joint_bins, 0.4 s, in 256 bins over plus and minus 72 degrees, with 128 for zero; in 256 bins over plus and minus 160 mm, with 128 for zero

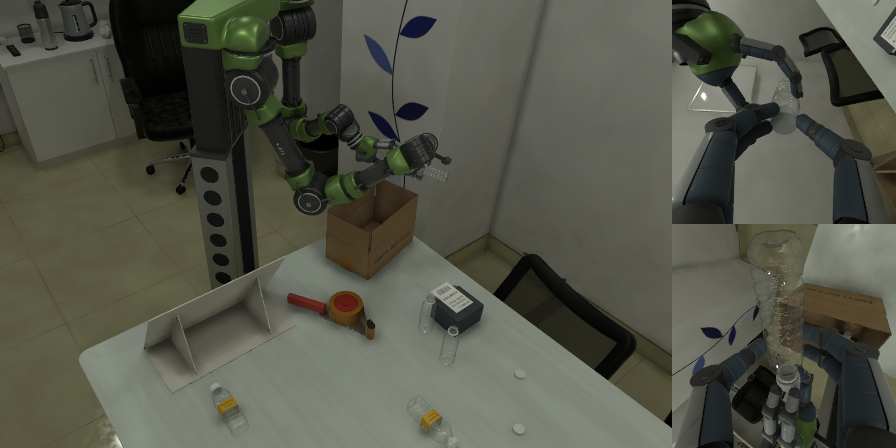R joints 0 20 109 68 -94 141, 552 -46 1166, -3 52 -85, -29 -82 -49, 35, tips 0 -26 144, 12 26 146, -12 26 146. L joints -46 -9 133 -22 -85 28, 489 -32 1170, 97 -22 -9, -9 1 -100, 20, tips 0 21 145, 12 -13 146, -12 -19 146. Torso joints 733. Base. Camera 550 -1582 2131, -13 77 -62, 98 19 2

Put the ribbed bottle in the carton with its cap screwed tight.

128 128 128 128 128 128 40 128 128 128 128 128 128 128 128 128 116 130 113 69 123 76 12 128 129 128 128 128 128 128 127 128 128 128 128 128
